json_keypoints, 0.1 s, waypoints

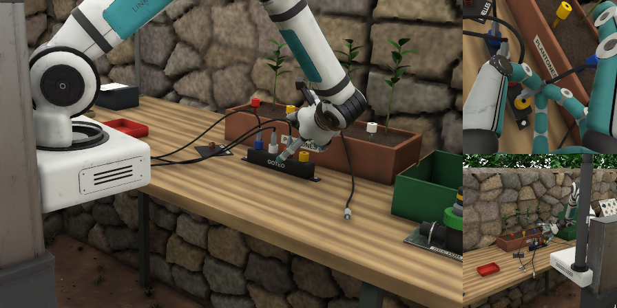R 660 -51 114, 48 74 -47, 63 -66 -40, 8, tips 0 -11 131, 91 -29 144, 6 9 132, -6 12 133, -93 -30 144. Base. Camera -331 -832 476, 65 69 -33, 73 -68 4
{"arm": {"points": [602.9, -139.8, 170.1, 651.6, -41.5, 119.6, 669.1, -59.7, 108.5], "thumb": [0.0, -11.2, 131.5], "index": [91.4, -29.5, 143.5], "middle": [5.7, 9.3, 132.0], "ring": [-6.2, 11.9, 132.6], "little": [-92.6, -30.0, 143.8]}, "base": [0.0, 0.0, 0.000]}

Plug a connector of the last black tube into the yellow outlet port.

{"arm": {"points": [615.9, -140.0, 163.7, 668.7, -44.4, 112.9, 681.5, -57.7, 105.3], "thumb": [0.0, 2.8, 119.5], "index": [89.3, -29.4, 144.7], "middle": [-1.3, -2.7, 121.0], "ring": [1.8, -2.2, 120.6], "little": [-90.4, -29.4, 144.9]}, "base": [0.0, -0.9, 0.000]}
